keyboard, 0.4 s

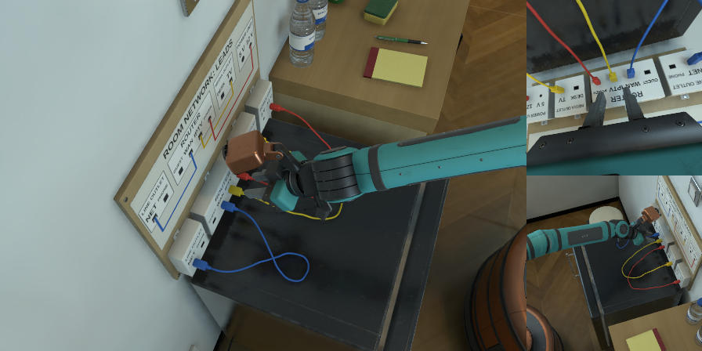R -68 834 459, -71 65 29, -37 0 -93, 32. Camera 976, -5 86 50, 100 6 0

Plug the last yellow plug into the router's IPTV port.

> d34 r36 s13
